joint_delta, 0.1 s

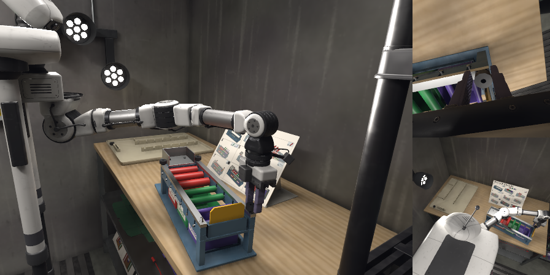R joints 27 98 91 52 82 94 -70, 640 -541 155, -1 -1 -100, -17 -99 1, 32. Torso joints 638. Base. Camera 178 -1011 516, 52 81 -27, 85 -53 4

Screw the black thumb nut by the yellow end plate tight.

R487504496556495498458499 B500500500
